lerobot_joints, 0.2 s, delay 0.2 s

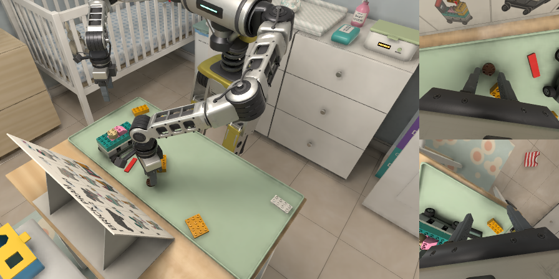R joints 74 57 -92 110 -104 79 -86, 400 -245 113, 0 0 -100, -64 -77 0, 76. L joints 76 26 -104 74 -97 67 36, 501 145 40, 0 0 -100, -25 -97 0, 39. Torso joints 458. Base. Camera 789 657 787, -52 -48 -71, -71 71 4
{"right_j1.pos": 74.2, "right_j2.pos": 57.3, "right_j3.pos": -92.0, "right_j4.pos": 110.3, "right_j5.pos": -103.7, "right_j6.pos": 78.8, "right_j7.pos": -85.7, "right_grip.pos": 69, "left_j1.pos": 76.4, "left_j2.pos": 26.1, "left_j3.pos": -104.4, "left_j4.pos": 73.6, "left_j5.pos": -96.9, "left_j6.pos": 67.1, "left_j7.pos": 36.2, "left_grip.pos": 36, "t1.pos": 458.3, "forward.pos": 0.0, "left.pos": 0.0, "turn_left.pos": 0.0}

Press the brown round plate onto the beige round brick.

{"right_j1.pos": 74.2, "right_j2.pos": 57.3, "right_j3.pos": -92.0, "right_j4.pos": 110.3, "right_j5.pos": -103.7, "right_j6.pos": 78.8, "right_j7.pos": -85.7, "right_grip.pos": 69, "left_j1.pos": 75.9, "left_j2.pos": 25.8, "left_j3.pos": -104.5, "left_j4.pos": 73.0, "left_j5.pos": -97.0, "left_j6.pos": 66.7, "left_j7.pos": 36.0, "left_grip.pos": 39, "t1.pos": 458.3, "forward.pos": 0.0, "left.pos": 0.1, "turn_left.pos": 0.0}
